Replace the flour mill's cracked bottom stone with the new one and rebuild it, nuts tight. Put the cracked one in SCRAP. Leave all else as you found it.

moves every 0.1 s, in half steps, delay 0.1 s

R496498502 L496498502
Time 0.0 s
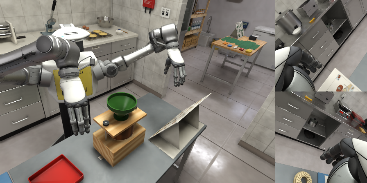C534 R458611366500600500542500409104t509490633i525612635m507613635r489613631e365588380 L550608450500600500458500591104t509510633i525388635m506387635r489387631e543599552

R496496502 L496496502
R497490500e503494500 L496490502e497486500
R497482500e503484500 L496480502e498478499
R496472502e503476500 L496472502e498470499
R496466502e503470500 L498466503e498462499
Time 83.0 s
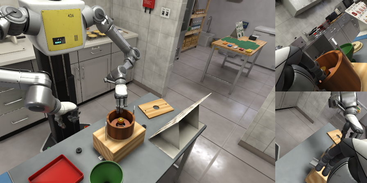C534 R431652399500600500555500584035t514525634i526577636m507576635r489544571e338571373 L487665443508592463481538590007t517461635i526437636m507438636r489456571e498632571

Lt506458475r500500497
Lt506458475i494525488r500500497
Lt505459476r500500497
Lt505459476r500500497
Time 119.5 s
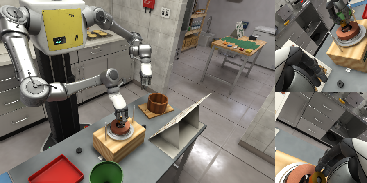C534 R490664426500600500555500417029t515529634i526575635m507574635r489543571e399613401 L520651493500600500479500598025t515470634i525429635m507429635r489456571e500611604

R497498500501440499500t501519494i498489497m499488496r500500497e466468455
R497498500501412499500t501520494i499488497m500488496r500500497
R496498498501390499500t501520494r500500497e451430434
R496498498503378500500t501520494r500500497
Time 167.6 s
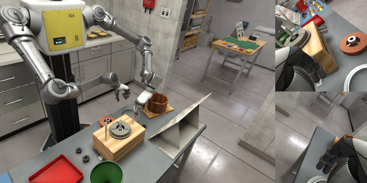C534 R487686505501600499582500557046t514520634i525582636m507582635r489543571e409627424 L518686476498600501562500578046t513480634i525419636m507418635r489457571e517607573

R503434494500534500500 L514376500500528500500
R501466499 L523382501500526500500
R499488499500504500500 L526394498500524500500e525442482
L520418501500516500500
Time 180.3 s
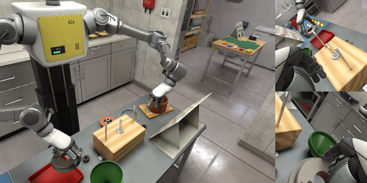C534 R434675372501600502596500472101t509491633i525606636m507610635r488607631e324614362 L535651442500600500580500560046t513480634i525419636m507418635r489457571e536587538

R445572486499504499500t501554500
R449572490t501554500
R455570493499502501500t501554500
R468560498499502501500t501554500
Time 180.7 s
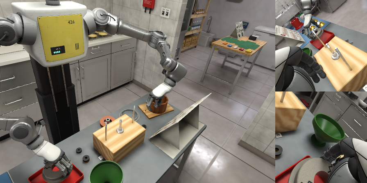C534 R424692369501600502595500470101t509491633i525606636m507610635r488607631e315616369 L535651442500600500580500560046t513480634i525419636m507418635r489457571e536587538

R483544499t501554500
R494522503t501554500r502492501
Rt501554500
Rt501554500
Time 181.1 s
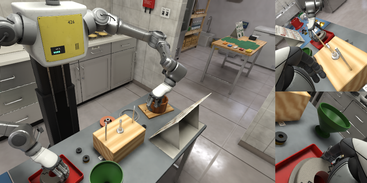C534 R420700368501600502595500469101t509491633i525606636m507610635r489607631e313620374 L535651442500600500580500560046t513480634i525419636m507418635r489457571e536587538

Rt501554500r501492501
Rt501554500
Rt501554500
Rt501554500
R501494501t501554500
Rt501554500
Rt501554500
Rt501554500
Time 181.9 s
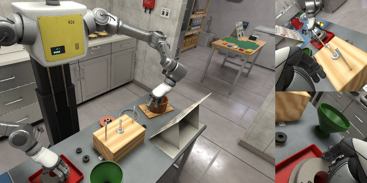C534 R421700368501600502595500469101t509491633i525606636m507610635r489607631e313620374 L535651442500600500580500560046t513480634i525419636m507418635r489457571e536587538

Rt501554500
R501502501499500501500t501553500
R504514502498500504500t501553500
R506524500498500504500t501553500
R503530500t501553500
R500530500t501553500
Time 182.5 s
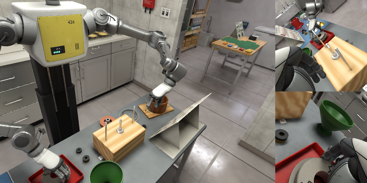C534 R421704368498600501595502469101t509491633i525606636m507610635r489607631e315622375 L535651442500600500580500560046t513480634i525419636m507418635r489457571e536587538

R499526501t501553500
R499514501t501553500
Rt501553500
Rt501553500
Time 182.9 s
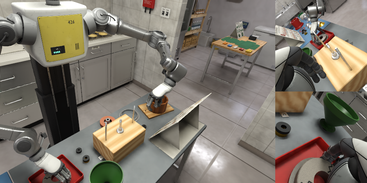C534 R421710368498600501595502469101t509491633i525606636m507610635r489607631e317625377 L535651442500600500580500560046t513480634i525419636m507418635r489457571e536587538

Rt501553500
Rt501553500
R499500501t500527504i499486502m499491501r501496501
R499500501500502500500t500501500i500499500m500499500r500500501
Rt500499500i500501500m500501500r500501500
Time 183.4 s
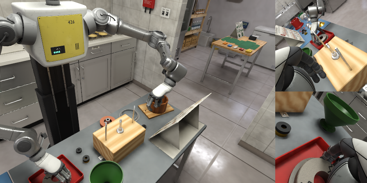C534 R422710368499600501595501469103t509490633i525606636m507610635r489607631e317626378 L535651442500600500580500560046t513480634i525419636m507418635r489457571e536587538

hold
Ri500501500m500501500r500501500
Rt500501500m500501500r500501500
R499488501t500497498i500505499m500505498r500505500
R499470501t499492496i499510497m500507497r500510497
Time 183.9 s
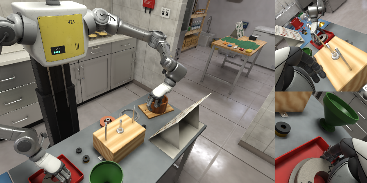C534 R422710368499600501595502469104t509488632i525609635m507613635r489609631e317626378 L535651442500600500580500560046t513480634i525419636m507418635r489457571e536587538

R499456501t499495497i499509497m499505498
R499448501t500499499i500504498
R503444494i500500499e500468470
R513444485500504500500e511470465
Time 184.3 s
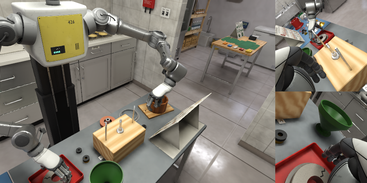C534 R422701368499600501595502468104t508483629i525618632m506619633r489619629e315622375 L535651442500600500580500560046t513480634i525419636m507418635r489457571e536587538

R531450463500508500500
R550460439500512500500
R566472419500514500500
R574484412501518499500
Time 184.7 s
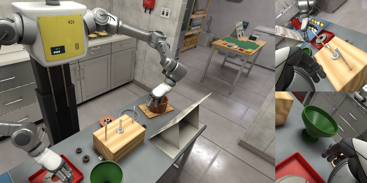C534 R430691358499600501593502462104t508484630i525618632m506619633r489619629e320617368 L535651442500600500580500560046t513480634i525419636m507418635r489457571e536587538

R576492409500520497500
R576500409499520499500
R576508409499520499500e591516480
R575516410497520497500e597516486
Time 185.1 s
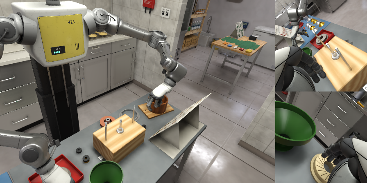C534 R446691339499600502587502450104t508484630i525618632m506619633r489619629e336620362 L535651442500600500580500560046t513480634i525419636m507418635r489457571e536587538

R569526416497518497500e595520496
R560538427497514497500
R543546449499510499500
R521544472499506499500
